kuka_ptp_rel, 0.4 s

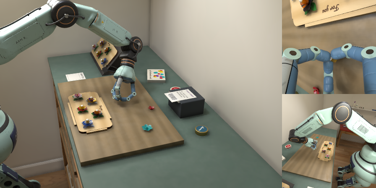R joints -9 51 70 -30 85 -28, 498 -39 48, -40 -55 -73, 50 54 -68, 4, tips 0 -6 130, 12 6 131, -11 5 132. Torso joints 271. Base. Camera 172 -1209 761, 30 82 -49, 94 -33 1

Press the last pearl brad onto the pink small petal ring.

PTP_REL {A1 -3.14, A2 6.80, A3 -5.70, A4 -8.33, A5 9.20, A6 -4.61}
GRIP(0.0)
SET_middle({middle_x 1.0, middle_y 1.2, middle_z -1.0})
